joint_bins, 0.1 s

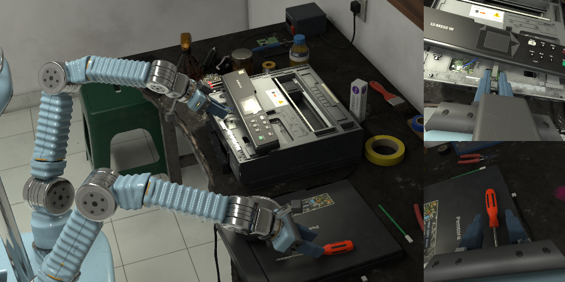R joints -44 37 -71 81 49 34 137, 710 -290 91, 77 0 -64, 1 -100 0, 42. L joints 40 15 71 93 -62 59 47, 594 215 155, 70 7 -71, 11 -99 0, 17. Torso joints 254. Camera 339 -1365 1298, 11 78 -62, 98 -19 -7

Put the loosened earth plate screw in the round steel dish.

118 119 119 133 122 128 127 114 128 128 128 128 128 128 128 46 128
